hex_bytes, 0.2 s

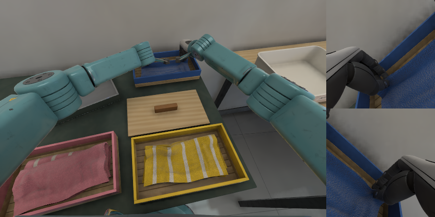R 96 422 608, -6 94 32, -18 -33 93, 0, tips 11 37 124, 21 49 125, 4 53 124. L -83 423 574, -6 95 32, 17 33 -93, 1, tips 16 -40 123, 22 -56 126, 4 -56 123. Base. Head 0 55. Camera 468, 0 82 57, 100 0 0

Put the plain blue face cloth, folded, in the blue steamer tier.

7F983E82D7DD7F97FDFFF8008008008008008008008008008037C483581F7FE802FED800800800800800800800800800800800800800800
